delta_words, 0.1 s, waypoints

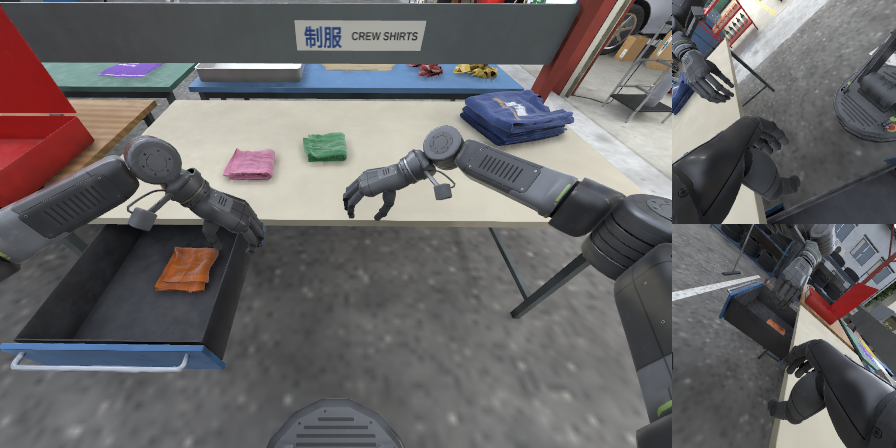R 70 451 434, -21 98 1, -98 -21 1, 49, tips 15 15 124, 21 78 125, 4 79 125, -12 79 122, -27 82 109. L -216 448 335, -17 99 0, -98 -17 -2, 49, tips 15 -15 124, 22 -79 125, 4 -79 125, -13 -79 122, -28 -81 109. Base. Head 0 45. Camera 1360, 0 75 67, 100 0 0

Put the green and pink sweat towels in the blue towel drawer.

R down 1 tipaway 0 open 1t500500500i500499500m500501500r500500500l500499500 L down 1 tipaway 0 close 1t500500500i500501500r500500500l500501500 B559501499 E500498
